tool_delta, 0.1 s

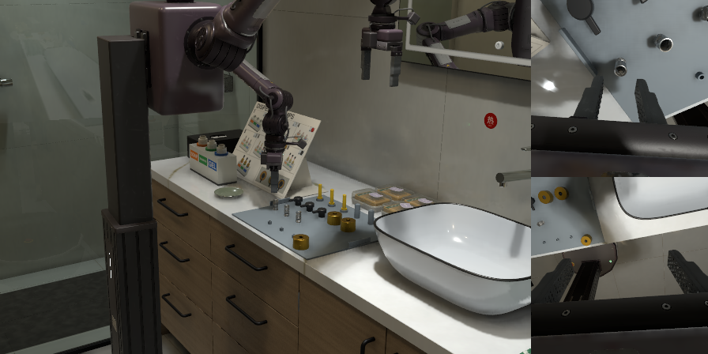R 284 247 1656, 0 100 0, 44 0 -90, 110. L 32 661 2060, 0 100 0, -8 0 -100, 36. Base. Camera 746, 0 29 96, 100 0 0

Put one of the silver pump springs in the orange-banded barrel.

R500500500 L502501520500500500500 B500500500
